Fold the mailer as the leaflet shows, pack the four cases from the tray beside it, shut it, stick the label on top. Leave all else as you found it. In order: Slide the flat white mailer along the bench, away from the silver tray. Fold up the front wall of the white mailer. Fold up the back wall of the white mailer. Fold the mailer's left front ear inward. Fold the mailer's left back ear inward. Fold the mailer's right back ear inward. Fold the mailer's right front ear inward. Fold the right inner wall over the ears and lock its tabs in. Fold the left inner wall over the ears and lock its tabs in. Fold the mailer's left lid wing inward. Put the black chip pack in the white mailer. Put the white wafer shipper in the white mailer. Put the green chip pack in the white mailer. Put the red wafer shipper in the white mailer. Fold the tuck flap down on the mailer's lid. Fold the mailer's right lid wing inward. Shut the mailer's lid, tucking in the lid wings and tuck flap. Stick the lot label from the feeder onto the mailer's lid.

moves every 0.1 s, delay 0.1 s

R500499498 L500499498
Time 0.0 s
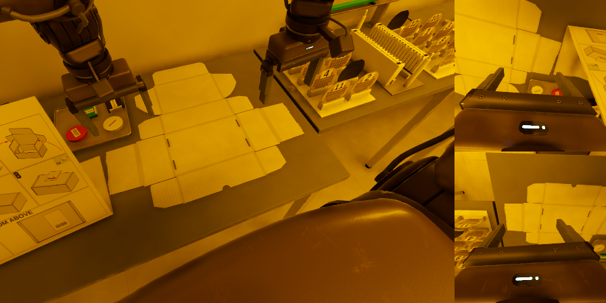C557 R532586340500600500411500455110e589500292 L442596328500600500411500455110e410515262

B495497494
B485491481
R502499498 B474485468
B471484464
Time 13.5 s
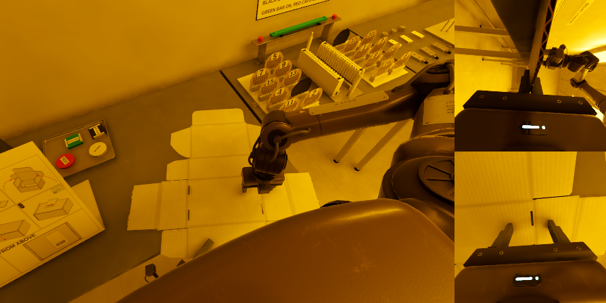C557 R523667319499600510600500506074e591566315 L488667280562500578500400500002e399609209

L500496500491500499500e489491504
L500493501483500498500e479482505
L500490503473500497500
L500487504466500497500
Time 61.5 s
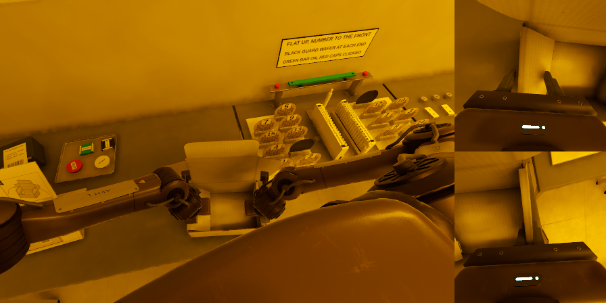C557 R525692310499597524600500503009e596586299 L472691308499597524600500504057e413586264

L498507499500500500483
L495500499
L492498499500500500480
R500500498501500499500 L491498498
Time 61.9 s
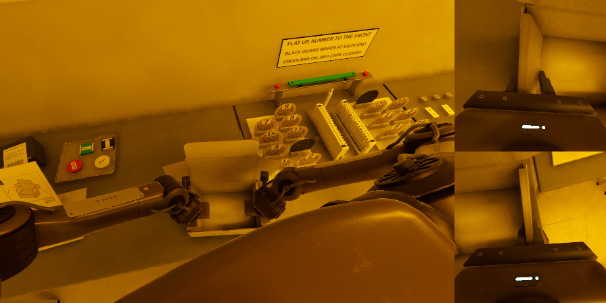C557 R525692310499597524600501503009e596586298 L470694308500597524600499504032e412586263

L491499498
R501499499 L494500498
hold
hold
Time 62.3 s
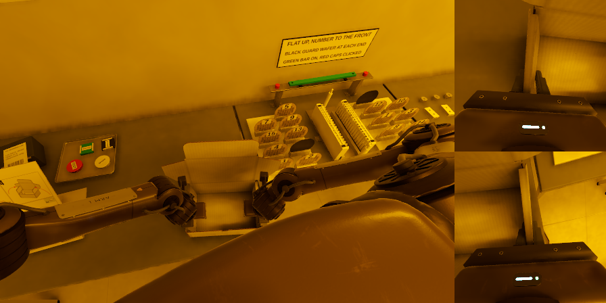C557 R525692310499597525600501503009e596586299 L469694308501597524600498504021e411585263

L496499499500500502490
L496499499500500502490
L496500499500500502490
hold
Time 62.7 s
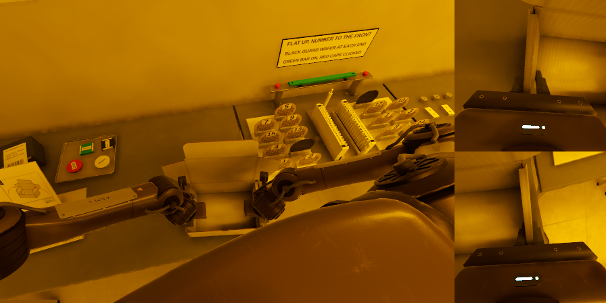C557 R524692310498597525600501503009e596586299 L469694308500597524600499504021e411585263

hold
L498499499500500501492
L499499499500500501493
hold
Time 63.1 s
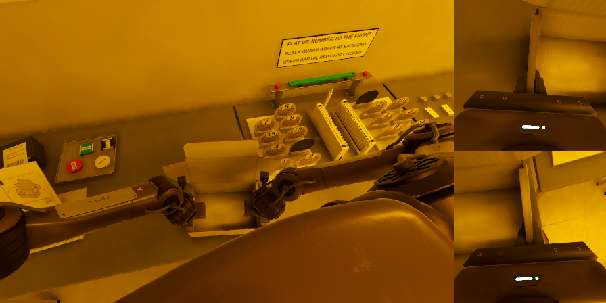C557 R525692310499597525600500503009e596586299 L468694308500597524600499504013e411585263

hold
hold
hold
hold
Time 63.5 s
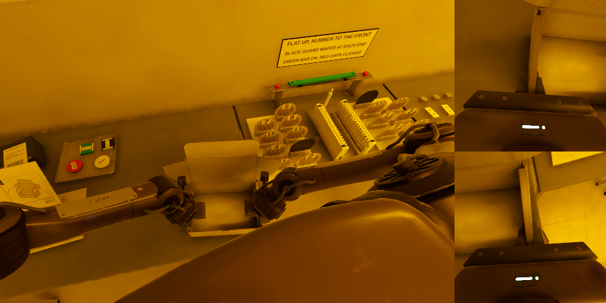C557 R525692310499597525600500503009e596586299 L468694308499597524600500504009e411585263

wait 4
R499499498 L498499499
hold
hold
hold
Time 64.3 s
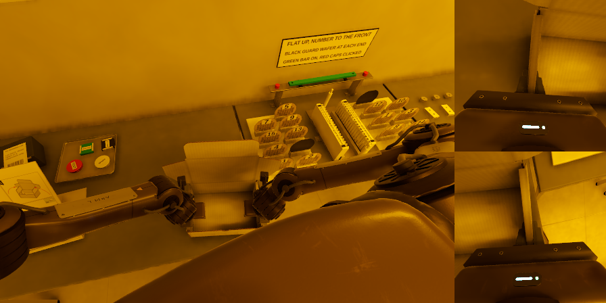C557 R525692310499597525600500503009e596586299 L468694308499597524600500503009e411585263

L499502499
L499506499
L499510499
L499513500
L498515500501499500500
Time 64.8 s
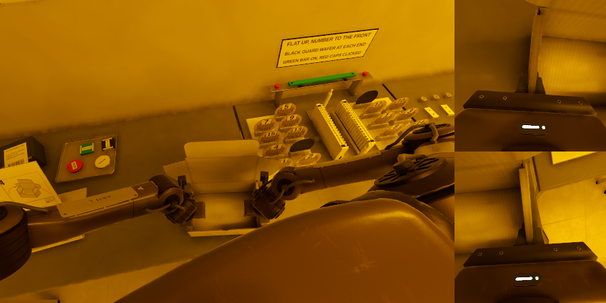C557 R525693310499597524600500503009e595587300 L468695309499597524600500503009e411586264

L498516500501499500508
L498516499
hold
hold
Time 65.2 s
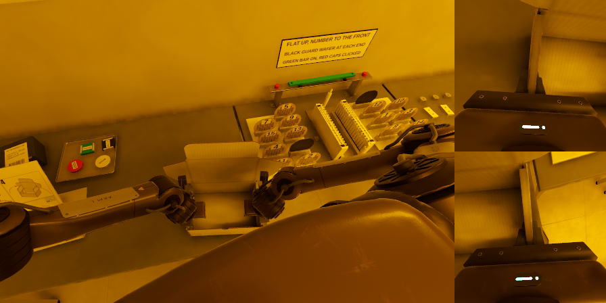C557 R525693311499597524600500503009e595587300 L467695310499597524600500503009e411586265

hold
hold
hold
R499499500
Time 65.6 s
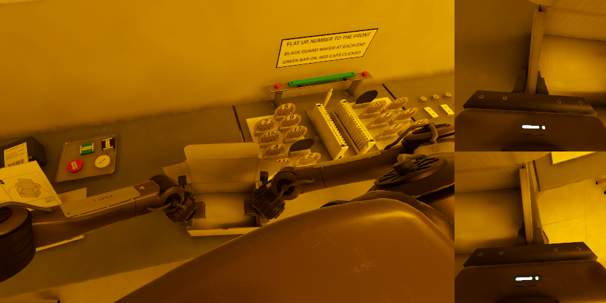C557 R525693311499597524600500503009e595587300 L468696309499598521600500503017e412586264

hold
R499499500502499500500
L498510501
L498503500
L498495499504499500512
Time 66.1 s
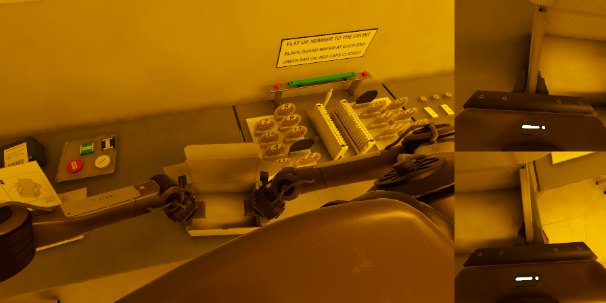C557 R525692310499597524600500503009e595587299 L467696309499598522600500504017e412586264

L499491499
L500489499
hold
L501497498
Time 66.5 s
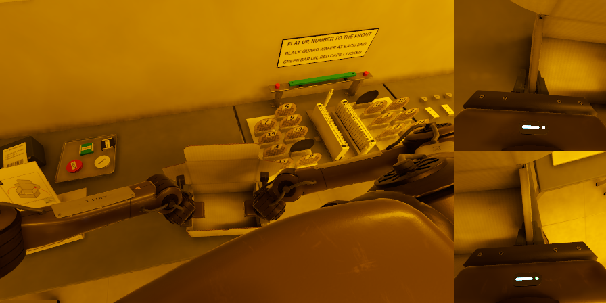C557 R525692310499597525600500504009e596586299 L467692308499597524600500504029e410585263

hold
hold
L499500499
hold
hold
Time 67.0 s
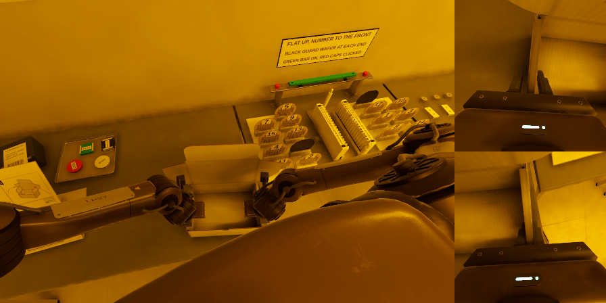C557 R525692310499597525600500504009e596586299 L467692308499597525600500504029e410585263

hold
R500501499 L500486496
R500503499 L500471492
R500505499 L499461489500500499500
R500506499 L496458490501500497491
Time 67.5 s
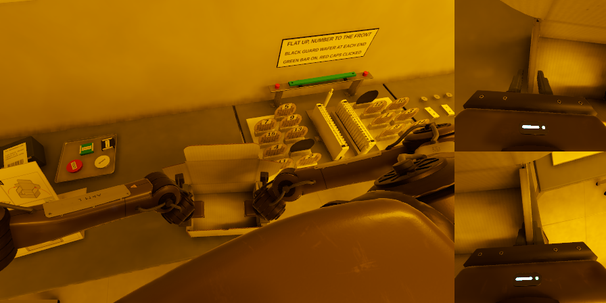C557 R525693310499597524600500504009e596586299 L467684306500597525600499504029e405580262

R500507499 L485466496504499488500
L475477503506498479481
L467484508509497473500e448487440
L464486511511497470481
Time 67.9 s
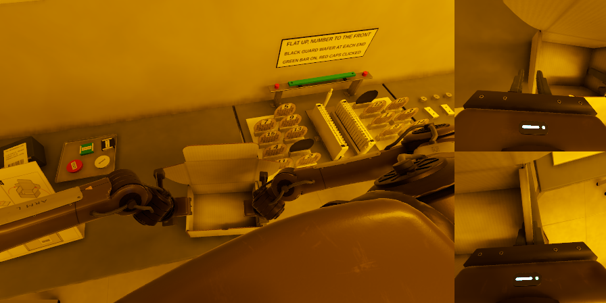C557 R525693310499597525600500504009e596587299 L460671306521593531597477506011e384573245

L463485512512498469500
L464485514512497469500
L472484523511494470500
L483483532510491471500
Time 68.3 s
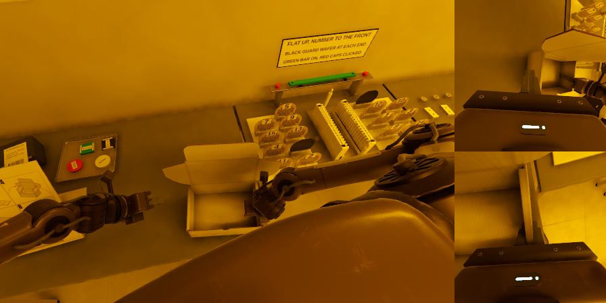C557 R525692311499597525600500504009e596586300 L445664313557568546576435503000e376574225

L490484536509491472500
L496487536508492475500
L511497533505494484500
L526506527503497493500
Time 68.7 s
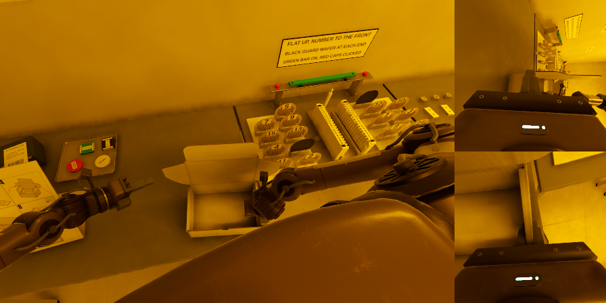C557 R525692310499597525600500504009e596586299 L442658329571536561544410502000e382585227

L527506505
L519502482
L516500469
L519499469e495498486
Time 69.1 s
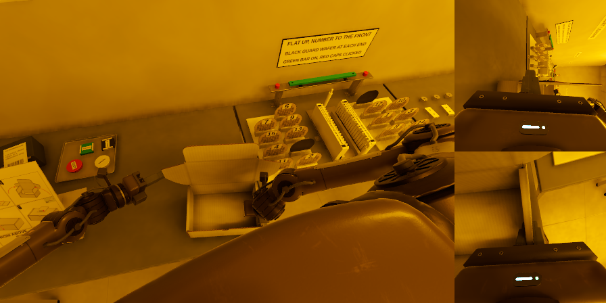C557 R525692310499597525600500504009e596586299 L451660328571532562541409501000e383588225

L525500475
L528500482
L528500489
L528500495
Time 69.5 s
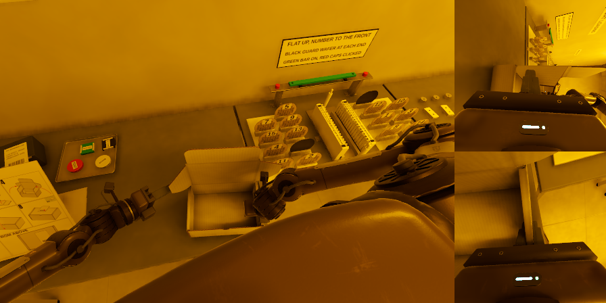C557 R525693311499597525600500504009e596586299 L460660318571532563541409501000e383589222

L528500502
L527500507
L521500508
L515500507
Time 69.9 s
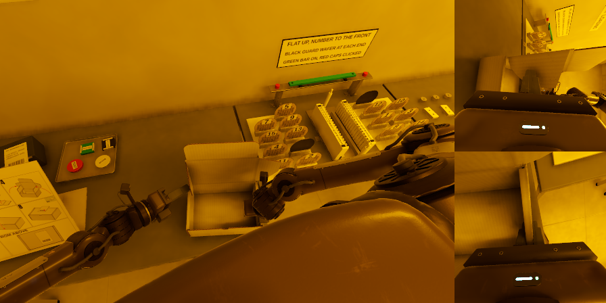C557 R525693311499597525600500503009e596587299 L472660319571532562541409501000e386593226

L508500504
hold
hold
R502503499499500500531 L483500493
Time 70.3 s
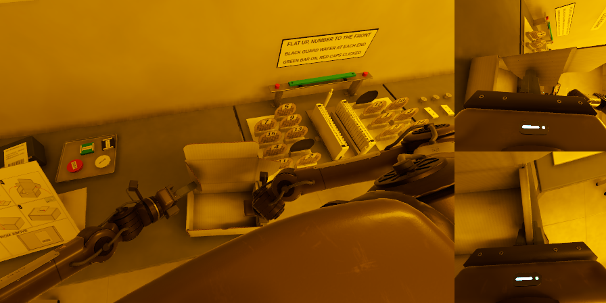C557 R525693311499597525600500503009e596587299 L474660321571532562541409501000e387594227

R502499499 L466499486
R502497499 L457496486
R500492498 L458494486498500500518e485480484
R500475493 L460498482487500503500e483472488
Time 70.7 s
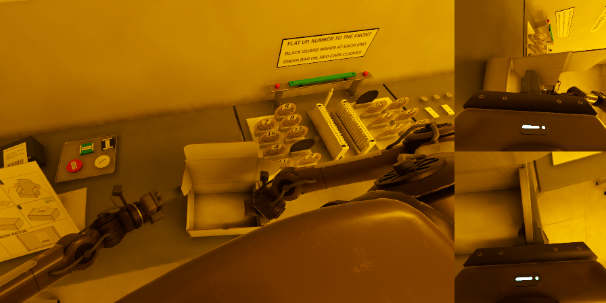C557 R525692310499597524600500503010e597586299 L459659316571533562541409501000e380586218

R502459489501499500524 L463502475476500506533e483467490
R510454493501496499500 L465504466473499509500e485467488
R521456500500492499500 L467506458476497511535
R536466512500486498500 L474508449486496512500
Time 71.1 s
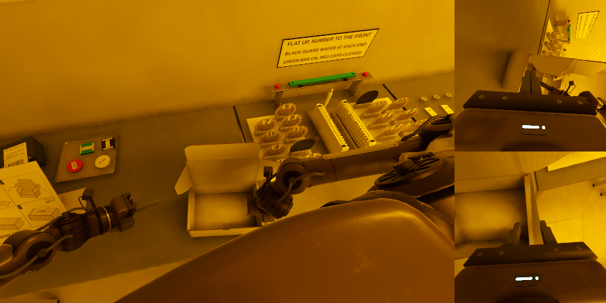C557 R528674307498597525600500508041e603574299 L443660304565559548550419531014e374573211

R548477523500480498504 L483509442497496513500
R550481531501476499500 L488510438503495514500
R546482535501475501503 L489509438506494514500
R539485542501474504500 L488509437506495514500
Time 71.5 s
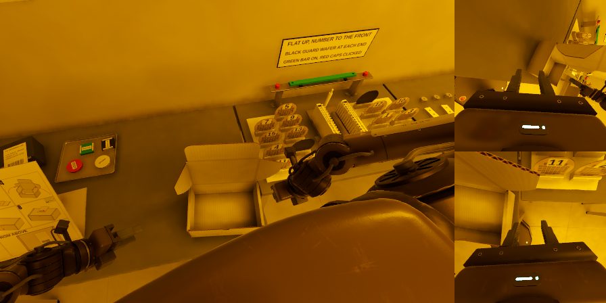C557 R548664318493597524592497538048e612544291 L434664279548572551563432538035e373565189

R530487549501472507504 L488509440506495514500
R515491555500473510500 L490507450506496512500
R500496556500475513500 L493505461504497509500
R489501547499481514500 L496503479502498505500
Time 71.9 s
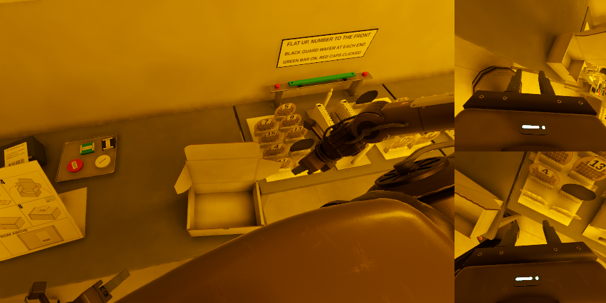C557 R558659341472594518569506572052e612541290 L429667255530574560572441537035e377557176

R485502534498488512500
R489501517499494507500
L500500498
hold
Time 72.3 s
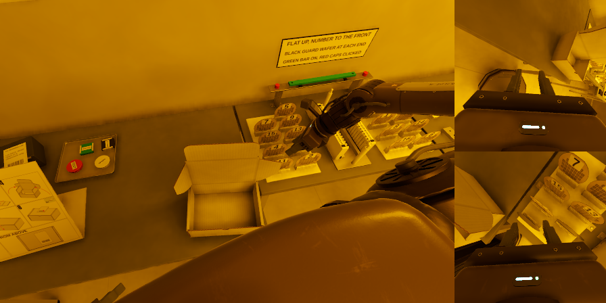C557 R554660353456589511555517582052e611549292 L428668251527575561573443537035e377557174

R500499497
hold
hold
R500500501 L500501501
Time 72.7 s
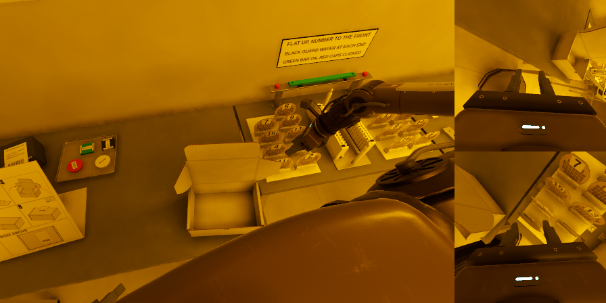C557 R554660354457589511555516582052e611549293 L428668252527574561573443537035e377557175

R501500501 L501501501
hold
hold
hold
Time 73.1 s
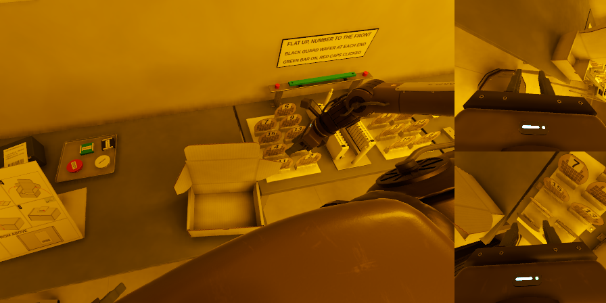C557 R554660354457589511555516582052e611549293 L428668252527574561573443537035e377557175

B501502501
B505507503
B510515506
B514522509
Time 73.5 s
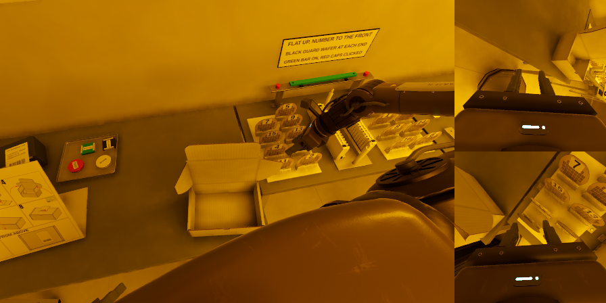C557 R554660354456589511555517582052e608549294 L427668252527575561573443537035e374557175

B519530512
B524536515
R498499499 L498501499 B527542517
B529547519
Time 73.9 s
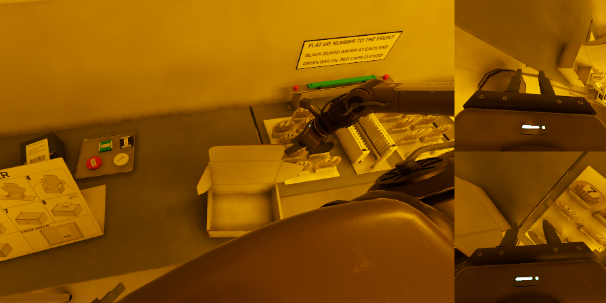C557 R553660354456589511555516582052e607549295 L427668252527574561573443537035e373557174

B532551520
B534554522
R500499498 B535556523
B536556523
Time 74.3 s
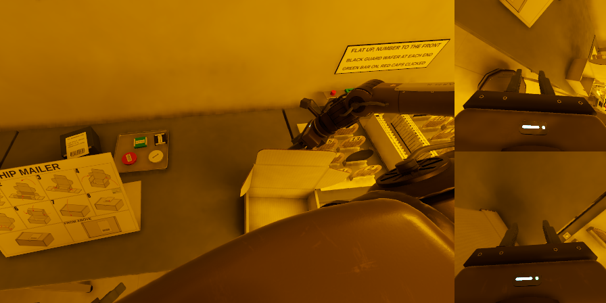C557 R554660354456589511555517582052e606549295 L428668252527574561573443537035e373557174

B536557523
B535556523
B534553522
B532550521
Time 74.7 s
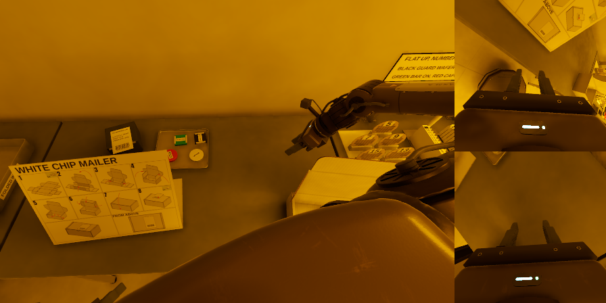C557 R554660354457589511555516582052e607549294 L428668252527574561573443537035e374557174

B529546519
B526541517
B522535514
B518529512
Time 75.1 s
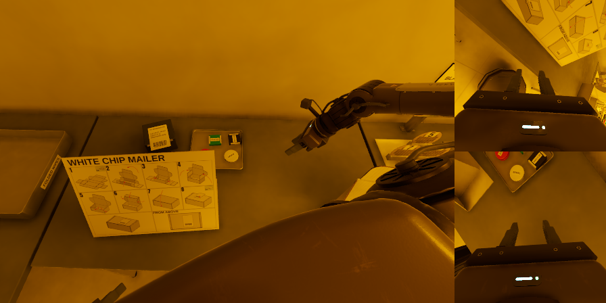C557 R555660354457589511555516582052e610549294 L429668252527574561573443537035e376557174

B514522509
B510514506
B505506502
hold
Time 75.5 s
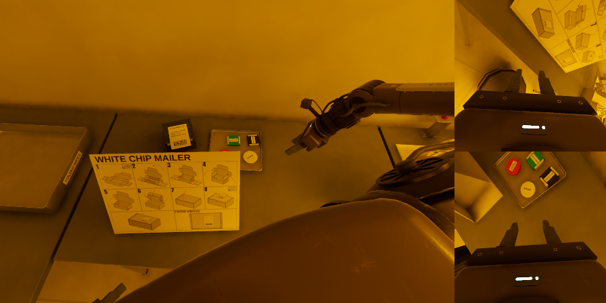C557 R555660354457590512555516582052e612549293 L429668252527574561573443537035e378557175

hold
hold
hold
hold
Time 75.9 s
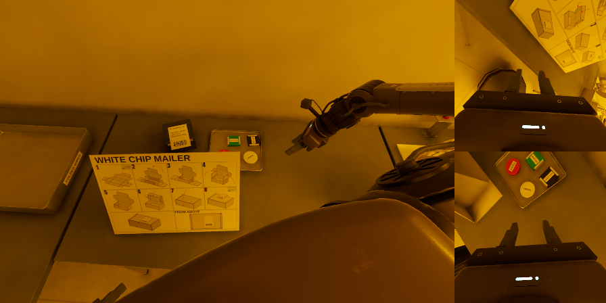C557 R554660354456589511555517582052e610549293 L428668252527574561573443537035e376557175

hold
hold
hold
hold
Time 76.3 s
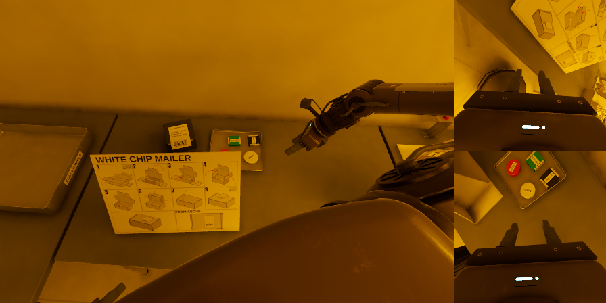C557 R554660354457589511555516582052e611549293 L428668252527574561573443537035e377557175

R500500499 L500501499
R500506499e500508501 L500506499e500507500
R500514499e500516500 L500514499e500515500
R499519498e500521500 L500519499e500520500
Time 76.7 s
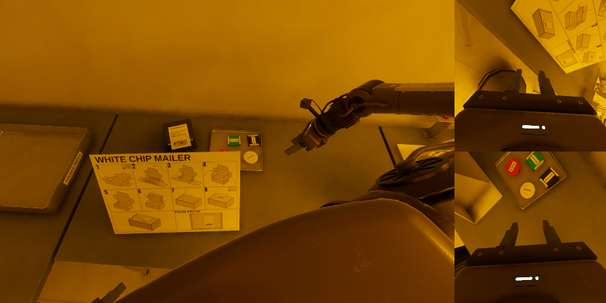C557 R554660354457589511555516582052e611551293 L428668252527574561573443537035e377559175

R499518499e500521500 L500519500e500520500
R500514499e500516500 L500515499e500516499
R501506499 L500507499
hold
